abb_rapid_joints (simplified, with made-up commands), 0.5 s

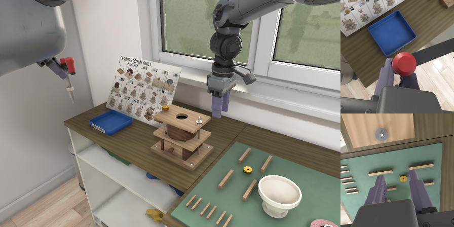R joints 83 71 -104 110 -71 -9 57, 393 -396 995, 1 0 -100, 95 -33 1, 38. L joints 77 71 -97 115 -42 3 64, 453 238 1044, 23 -52 -82, -91 -42 0, 15. Torso joints 639. Base. Camera -299 -462 1366, 83 28 -49, 30 -95 -3
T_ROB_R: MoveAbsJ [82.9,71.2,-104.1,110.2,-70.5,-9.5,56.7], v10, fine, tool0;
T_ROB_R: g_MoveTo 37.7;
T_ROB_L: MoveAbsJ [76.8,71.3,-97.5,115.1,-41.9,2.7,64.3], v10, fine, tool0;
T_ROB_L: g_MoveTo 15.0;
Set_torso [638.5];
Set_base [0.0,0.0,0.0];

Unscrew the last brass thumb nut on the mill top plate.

T_ROB_R: MoveAbsJ [83.2,51.8,-102.5,108.3,-74.3,-9.4,118.9], v300, fine, tool0;
T_ROB_L: MoveAbsJ [77.0,71.5,-97.4,115.2,-42.0,3.0,64.4], v10, fine, tool0;
T_ROB_L: g_MoveTo 0.0;
Set_torso [637.7];
Set_base [0.0,-0.1,0.0];
